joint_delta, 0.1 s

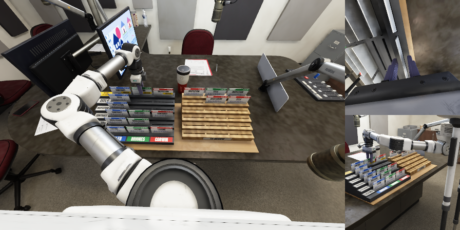R joints -62 97 89 82 83 92 70, 787 207 171, 0 0 -100, 100 0 0, 26. Torso joints 610. Base. Head 2 52. Camera 245 2 634, 61 2 -79, 3 -100 0

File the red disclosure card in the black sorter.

R503522483490481521504500 B500500500
